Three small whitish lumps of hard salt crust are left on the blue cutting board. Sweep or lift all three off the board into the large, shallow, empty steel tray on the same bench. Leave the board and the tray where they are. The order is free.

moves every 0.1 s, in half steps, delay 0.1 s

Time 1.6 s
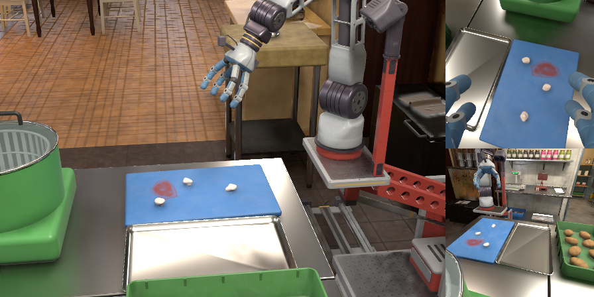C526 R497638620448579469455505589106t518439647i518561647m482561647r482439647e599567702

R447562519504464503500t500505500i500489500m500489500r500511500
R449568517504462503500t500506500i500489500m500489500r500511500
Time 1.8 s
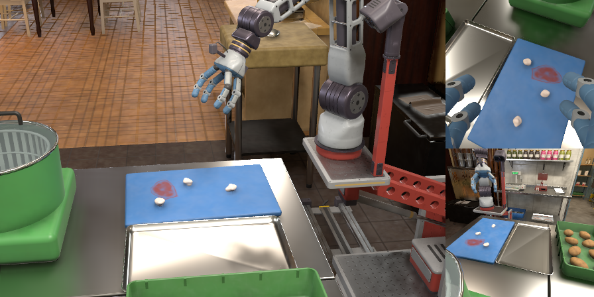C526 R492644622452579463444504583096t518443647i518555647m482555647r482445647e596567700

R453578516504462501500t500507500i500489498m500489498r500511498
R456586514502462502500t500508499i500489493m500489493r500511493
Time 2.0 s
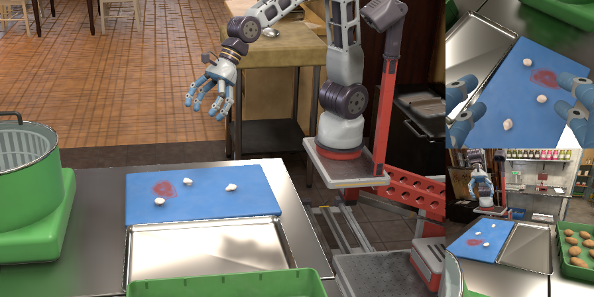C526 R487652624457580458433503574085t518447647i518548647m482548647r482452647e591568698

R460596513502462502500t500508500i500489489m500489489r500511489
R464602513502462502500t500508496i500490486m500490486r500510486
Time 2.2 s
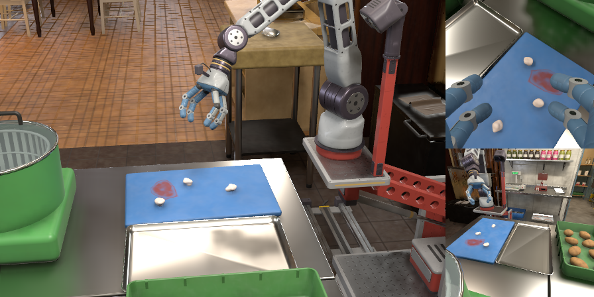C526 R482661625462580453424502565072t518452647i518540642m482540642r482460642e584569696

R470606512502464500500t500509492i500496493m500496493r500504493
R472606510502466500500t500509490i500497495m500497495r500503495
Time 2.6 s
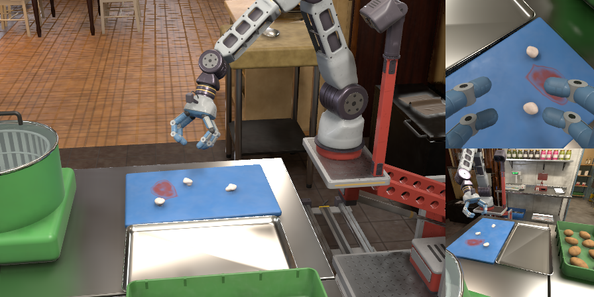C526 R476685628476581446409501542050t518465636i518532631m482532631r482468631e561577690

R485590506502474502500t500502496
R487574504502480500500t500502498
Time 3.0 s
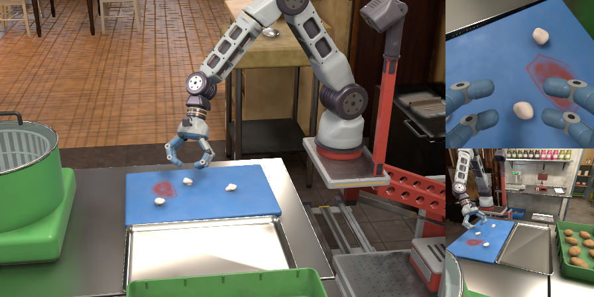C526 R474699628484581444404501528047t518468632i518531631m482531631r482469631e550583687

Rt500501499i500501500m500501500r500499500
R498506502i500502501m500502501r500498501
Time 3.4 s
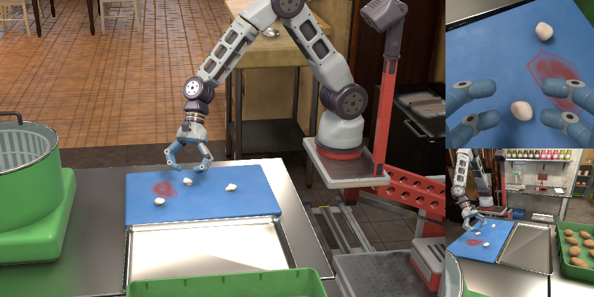C526 R473702628485581443403500525045t518469631i518530630m482530630r482470630e547585687

R501508496i500501500m500501500r500499500
R499518492
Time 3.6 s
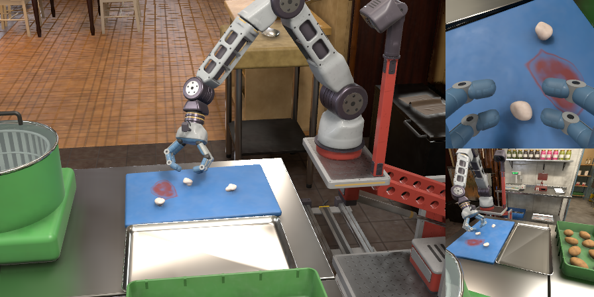C526 R473702628485581443403500525045t518469631i518530631m482530631r482470631e547585687

R497530492
R497532494i500499500m500499500r500501500
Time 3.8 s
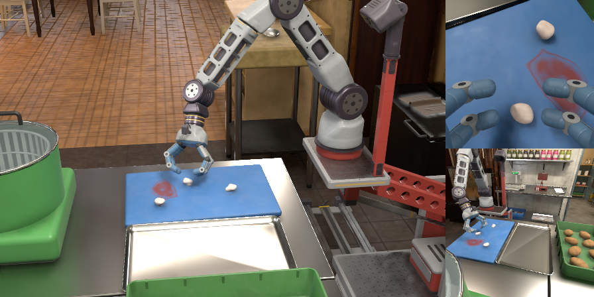C526 R473705627486581443403500525046t518469631i518531631m482531631r482469630e546586686

R499528496i500498499m500498499r500502499
R500518498t500504498i500491497m500491497r500509497
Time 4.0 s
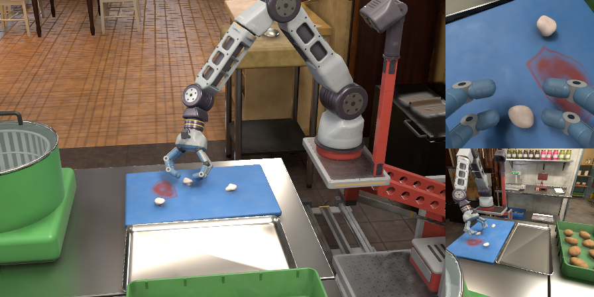C526 R473708627485581443403500525045t518469631i518530630m482530630r482469630e544588685

Rt500502499i500499500m500499500r500501500
Rt500501500
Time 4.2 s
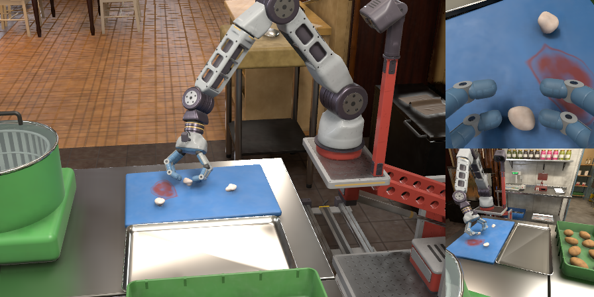C526 R473710627485581443403500525039t518471630i518526629m482526629r482474629e543589685

hold
hold
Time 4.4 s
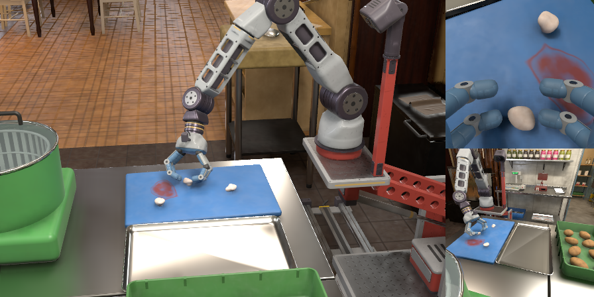C526 R473710627485581443403500525041t518471630i518528630m482528630r482472630e543589685

R500502500
R500508500
R500512500
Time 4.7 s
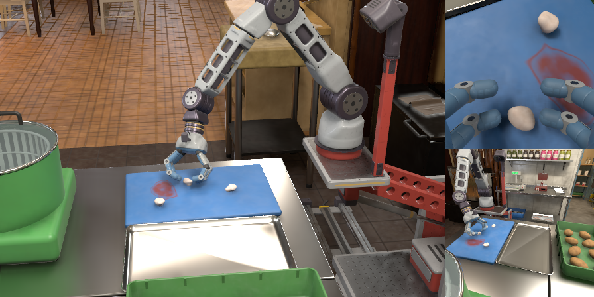C526 R473710627485581443403500525042t518471630i518529630m482529630r482471630e543589685

R500512500
R500512500
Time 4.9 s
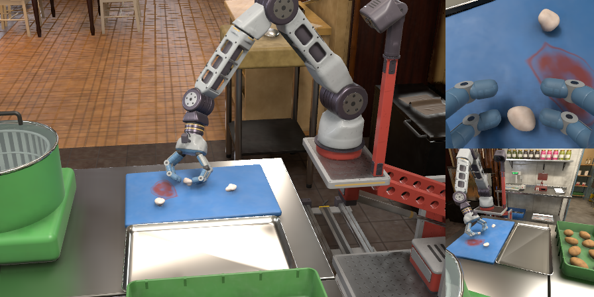C526 R473711627485581443403500525042t518471630i518529630m482529630r482471630e542590684

R500512500
R500512500
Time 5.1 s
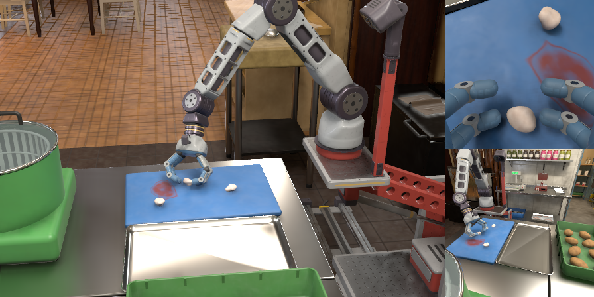C526 R473712627485581443403500525042t518471630i518529630m482529630r482471630e541590684

R500500500
Rm500501501
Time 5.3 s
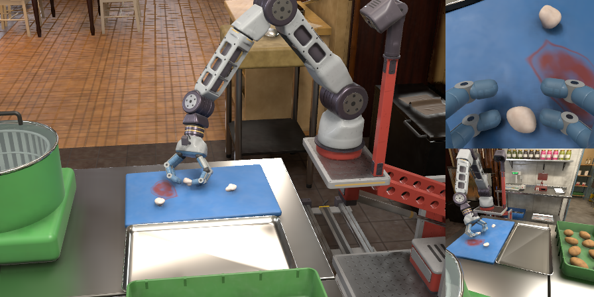C526 R473712627485581443403500525042t518471630i518529630m482529630r482471629e541590684

Rr500499501
hold
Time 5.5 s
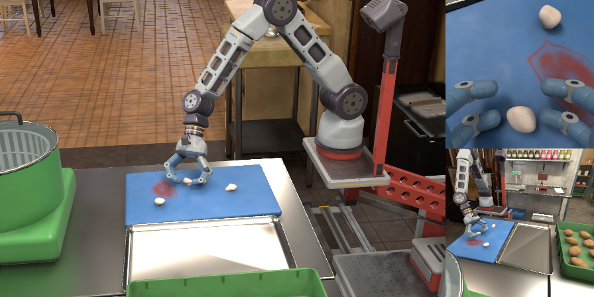C526 R473712627485581443403500525042t518471630i518529630m482529630r482471630e541590684

hold
Rm500500501r500500501
Rt500503500i500498500m500498500r500502500
Rt500507500i500494500m500494500r500506500
R498500500t500509500i500491500m500491500r500509500
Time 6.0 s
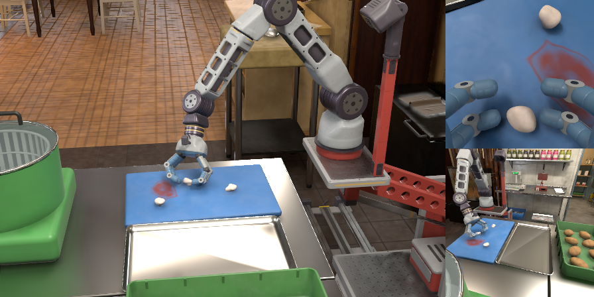C526 R473712627485581443403500525041t518472630i518529630m482529630r482471630e541590684

R496500501t500510500i500489500m500489500r500511500
Rt500507500i500489500m500489500r500511500
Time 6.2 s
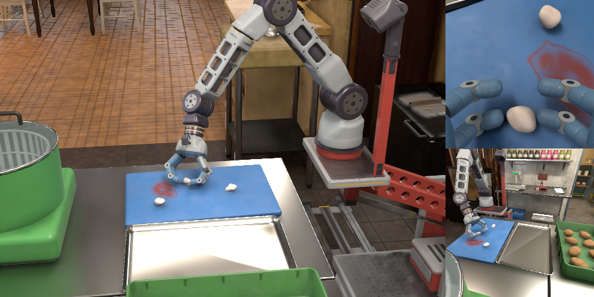C526 R473712627485581443403500525030t518477630i518524630m482524630r482476630e541590684

R500500500t500506500i500495500m500501500r500499500
Rt500505500i500495500m500501499
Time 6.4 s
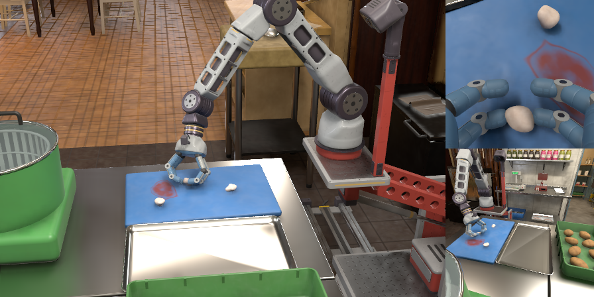C526 R472712627485581443403500525018t518483631i518517630m482521631r482479631e541590684

Rt500495499i500499499m500495498r500504498
Rt500495499i500496498m500491497r500508497
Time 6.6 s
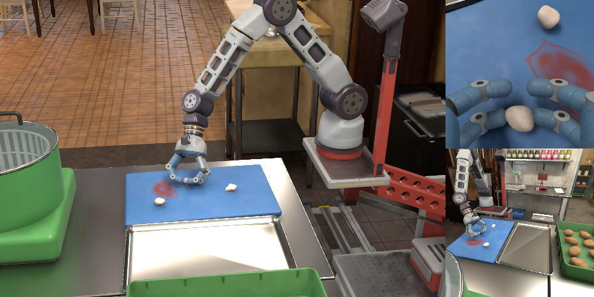C526 R473712627485581443403500525012t518486631i518515630m482522631r482478631e541590684

hold
Ri500498499r500508498
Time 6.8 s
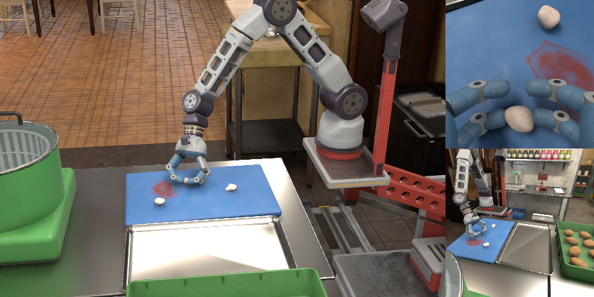C526 R473712627485581443403500525015t518482630i518513629m482520631r482479631e541590684

R500498500
R500488500
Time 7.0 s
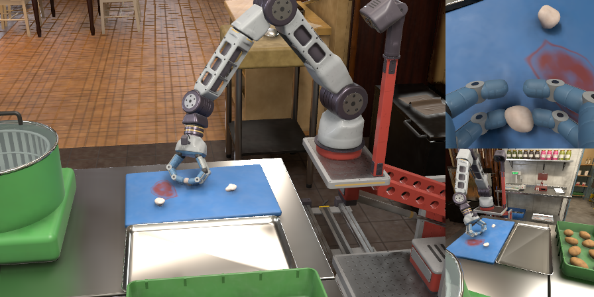C526 R473712627485581443403500525014t518481630i518511629m482520631r482479631e541590684

R502478500
R503468494r500507497
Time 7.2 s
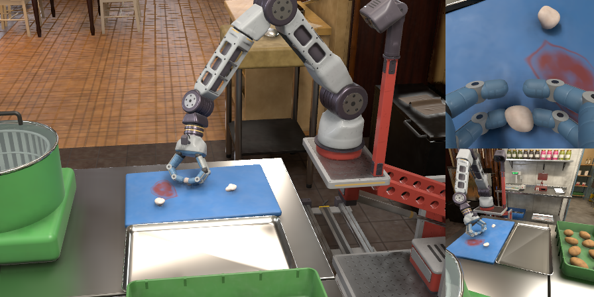C526 R473711627485581443403500525014t518481630i518511629m482520631r482480631e542589685

R502466486
R502474486
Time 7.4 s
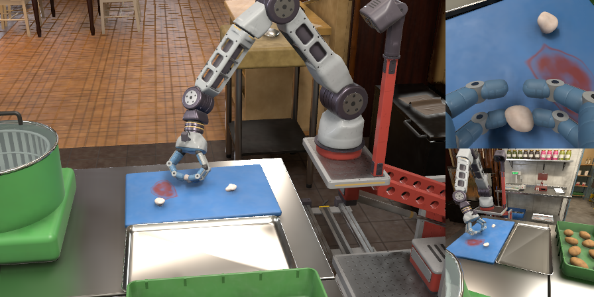C526 R473708627485581443403500525014t518481630i518511629m482520631r482480631e543588685

R501490494
hold
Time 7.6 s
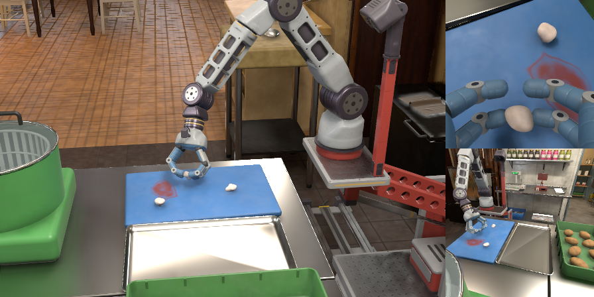C526 R473705625485581443403500525014t518481630i518511629m482520631r482480631e545587685

hold
hold
R502492486
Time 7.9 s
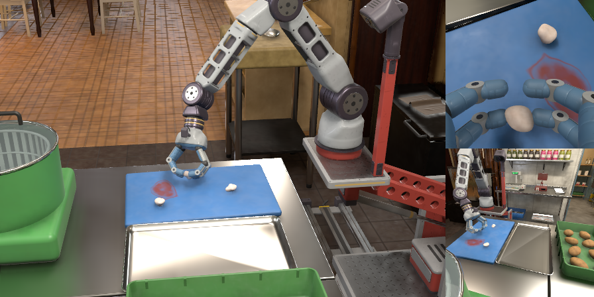C526 R473705625485581443403500525014t518481630i518511629m482520631r482480631e545587685

R504484468
R508478441500502502500
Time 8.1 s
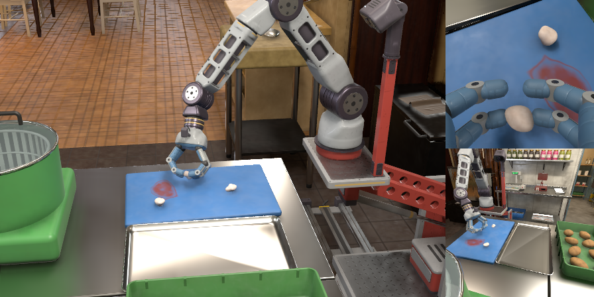C526 R473704623485581443403500525014t518481630i518511629m482520631r482480631e545587684

R511480419498502502500
R516486399
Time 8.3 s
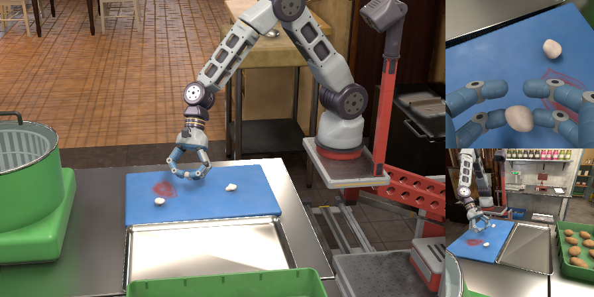C526 R474702617485581443403500526014t518481630i518511629m482520631r482480631e547587682

R517494395
R517498393498502500500
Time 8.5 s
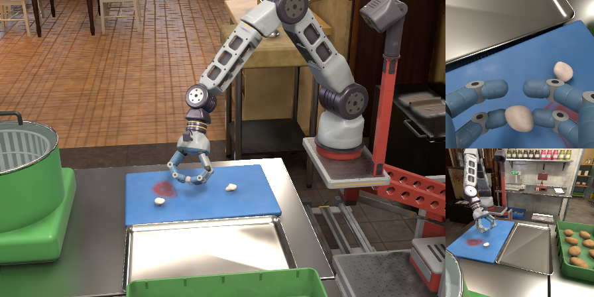C526 R476701606485580442403500526014t518481630i518511629m482520631r482480631e548587678

R517500395498502502500
R517498395498502502500
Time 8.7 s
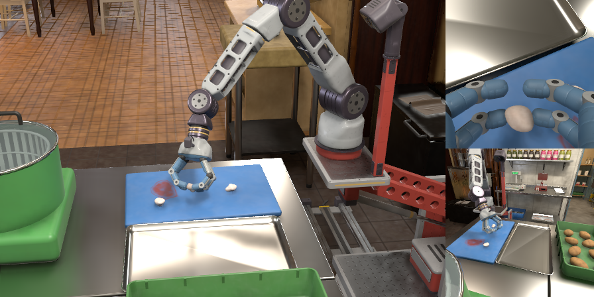C526 R477701595484580442404500527014t518481630i518511629m482520631r482480631e548589672

R517500393498502502500
R517504393
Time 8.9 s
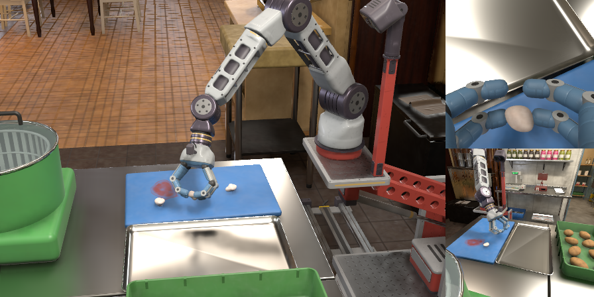C526 R479701585483580442404500527014t518481630i518511629m482520631r482480631e549591667

R517512395498502500500
R515526405
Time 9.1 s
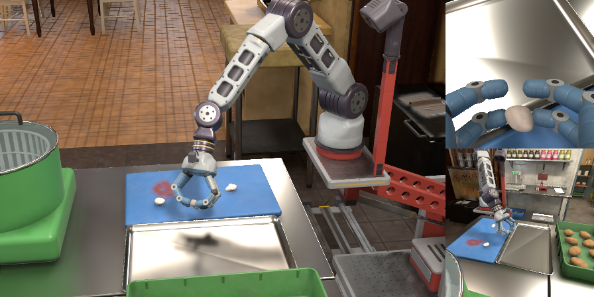C526 R481701574483580442404500528014t518481630i518511629m482520631r482480631e549594661

R512542417498502502500
R510554443
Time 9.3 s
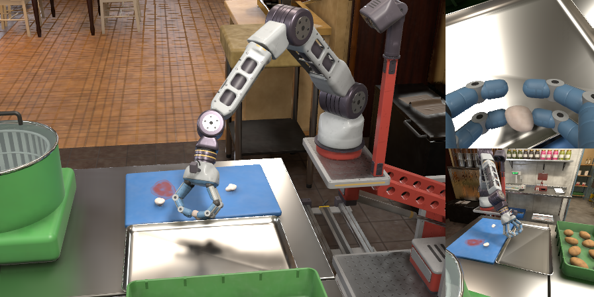C526 R482705564483580442404500528014t518481630i518511629m482520631r482480631e549598655

R504556470
R501544490498500500500
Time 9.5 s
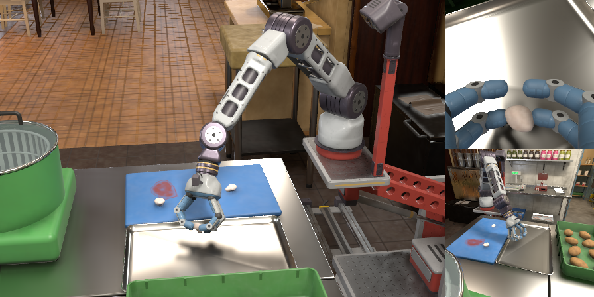C526 R483712559482579442404499529014t518481630i518511629m482520631r482480631e547604649

R500528498
R500512500
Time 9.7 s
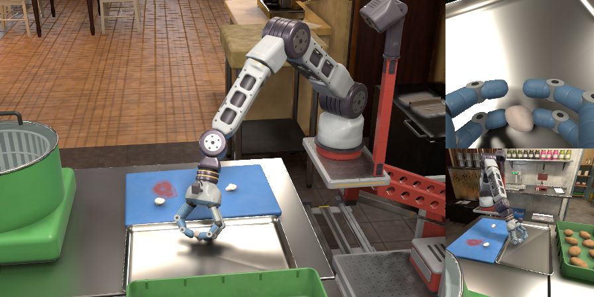C526 R483715558482579441404500529014t518481630i518511629m482520631r482480631e546605648

hold
hold
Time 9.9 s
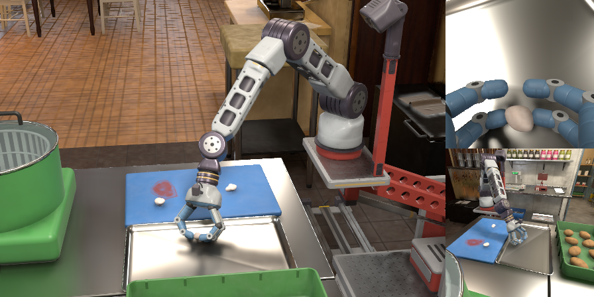C526 R483716558482579441404500529014t518481630i518511629m482520631r482480631e546606648

hold
hold
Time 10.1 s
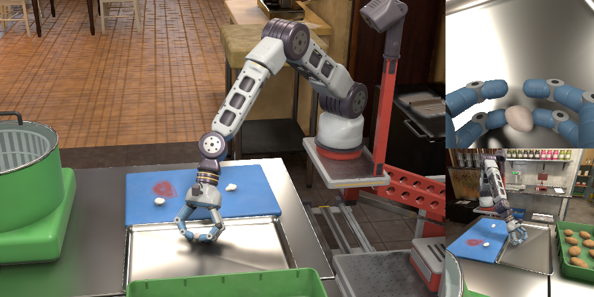C526 R483716558482579441404500529014t518481630i518511629m482520631r482480631e546606648

Rt500499500i500501500m500494498
R500502500t500495500i500507501m500500498r500501498
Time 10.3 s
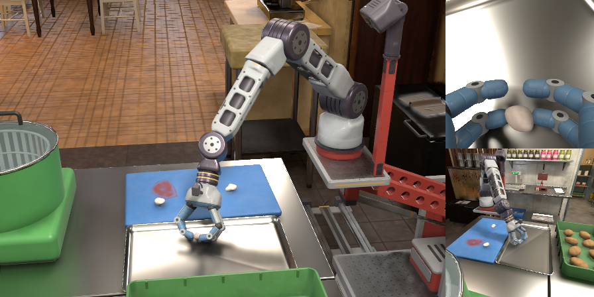C526 R483716558482579441404500529014t518481630i518511629m482520631r482480631e546606648

Rt500491501i500515502m500507500r500493500
Rt500489502i500518502m500510500r500490500
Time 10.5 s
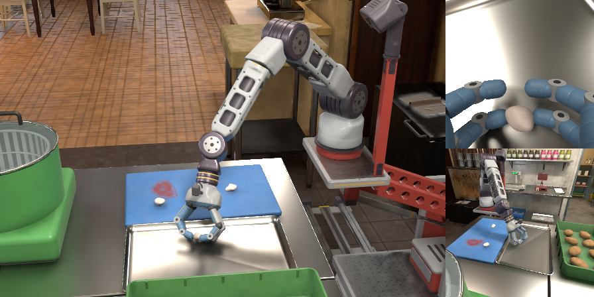C526 R483716558482579441404500529021t518478630i518515629m482521630r482479630e546606648

Rm500510500r500490500
Rm500506500r500494500
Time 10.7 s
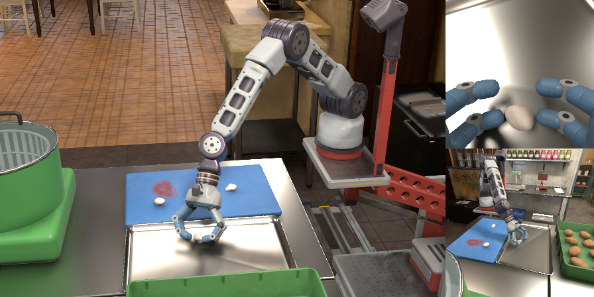C526 R483716558482579441404500529040t518471631i518526631m482527631r482473631e546606648

R500498500m500502500r500498500
R500484500t500500499
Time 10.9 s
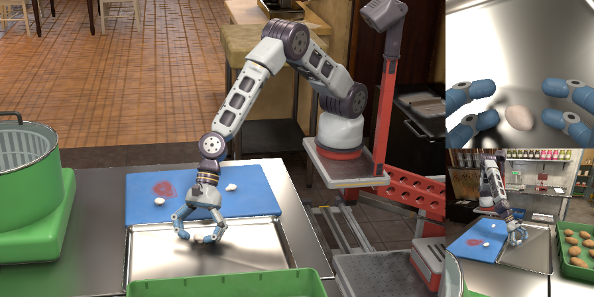C526 R483716558482579441404500529046t518469632i518530631m482531631r482469631e546606648

R497466504500502500500
R485442520500506500500
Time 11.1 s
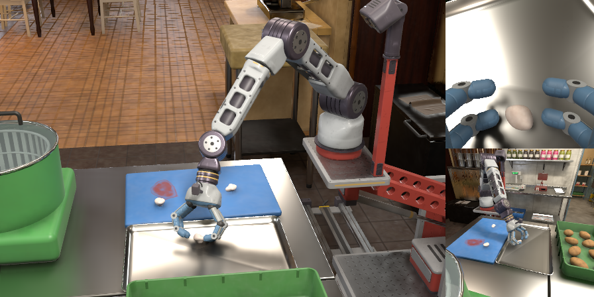C526 R483714558482579441404500529046t518469631i518531631m482531631r482469631e546606648

R470430540500510500500
R450440566500512500500
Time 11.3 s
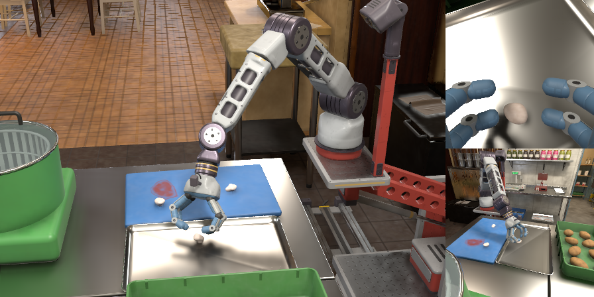C526 R481708561481579442405500531046t518469631i518531631m482531631r482469631e547603650

R438464582500514500500
R431486591500516500500
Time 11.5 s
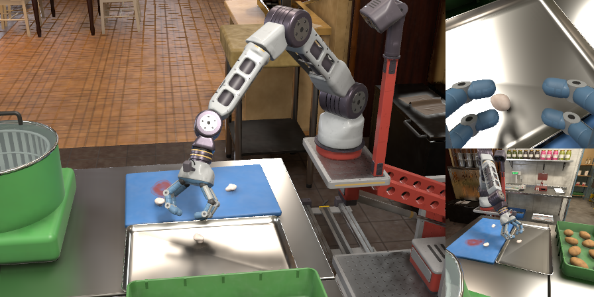C526 R475702568478579442407500536046t518469631i518531631m482531631r482469631e548599655

R430494593500518500500
R428502593500518500500
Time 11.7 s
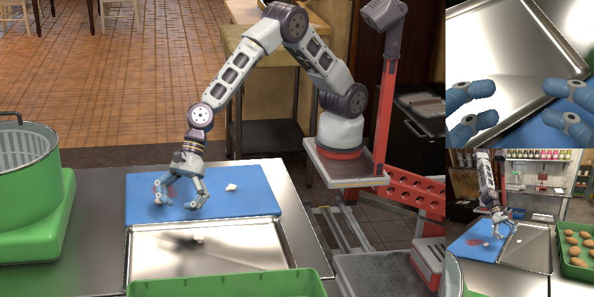C526 R468701577475579444409500541046t518469631i518531631m482531631r482469631e546597660

R433506592500516500500
R441512578502514500500
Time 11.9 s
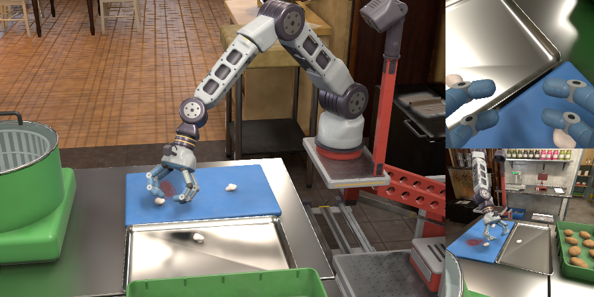C526 R461701587471578445411500547046t518469631i518531631m482531631r482469631e544596664

R453516564502512500500
R470520538500508500500
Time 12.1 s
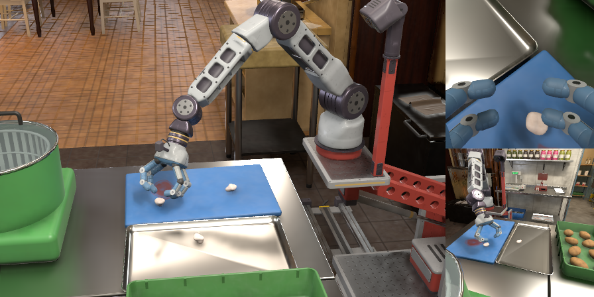C526 R454703596468579447414500551046t518469631i518531631m482531631r482469631e540597669

R487520518500504500500
R497514504
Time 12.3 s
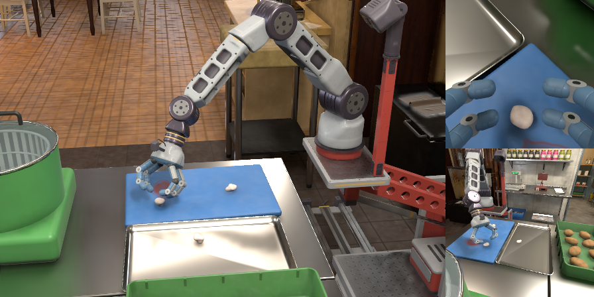C526 R453704598468579447415500553046t518469631i518531631m482531631r482469631e539597669

hold
R500500500
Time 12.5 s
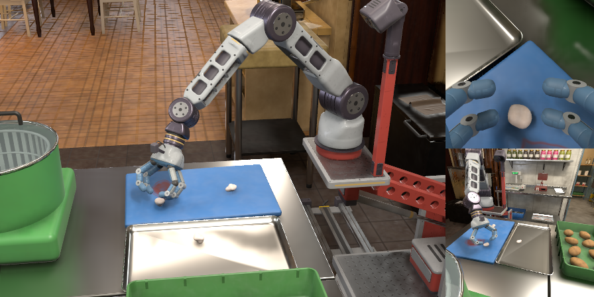C526 R453705599467579448415500553046t518469631i518531631m482531631r482469631e538598669

hold
R500500500
R500506498
R502514498
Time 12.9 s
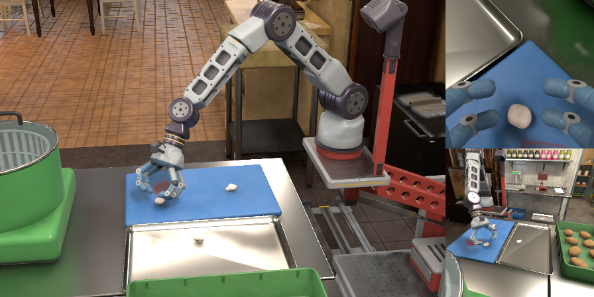C526 R453705599467579448415500553046t518469631i518531631m482531631r482469631e538598669

R502522498
R502524498i500499500m500498500r500502500
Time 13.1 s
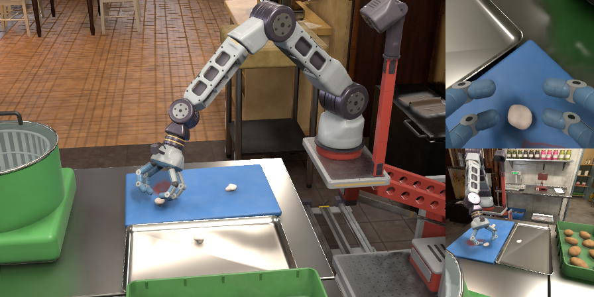C526 R453707598467579448415500553046t518469631i518531631m482531631r482469631e538599668

R500520498i500498499r500502499
R500512500t500502500i500495499m500495499r500505499
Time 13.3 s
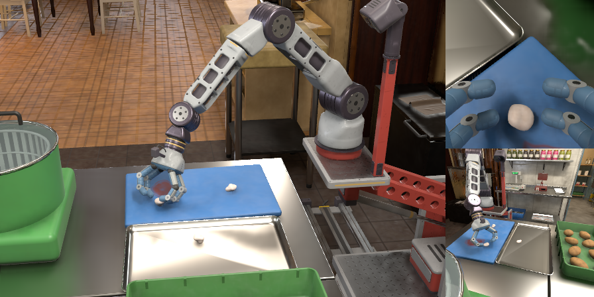C526 R453709598467579448415500553046t518469631i518531631m482531631r482469631e537600668

Ri500497500m500498500r500503500
Rt500505500i500495501m500495501r500505501
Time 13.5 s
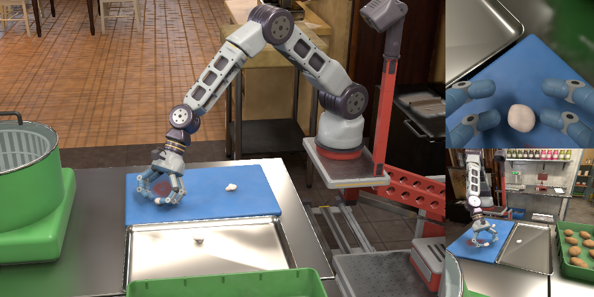C526 R453711598467579448415500553042t518470631i518528630m482528630r482472630e537600668

R498500502t500507500i500493501m500493501r500507501
Rt500510500i500490500m500490500r500510500
